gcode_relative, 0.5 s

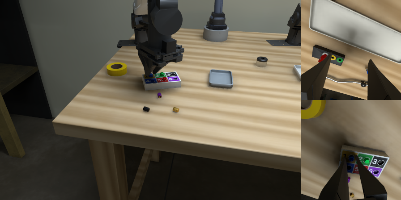R 392 -257 35, 0 0 -100, -57 82 0, 21. L 399 296 112, 7 -5 -100, 2 100 -5, 75. Camera 1003 -233 331, -84 -4 -54, -3 100 -1

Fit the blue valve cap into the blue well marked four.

T1 G91 G1 X-0.1 Y0.4 Z-2.0 A0.0 B0.1 C-0.1 S16.8
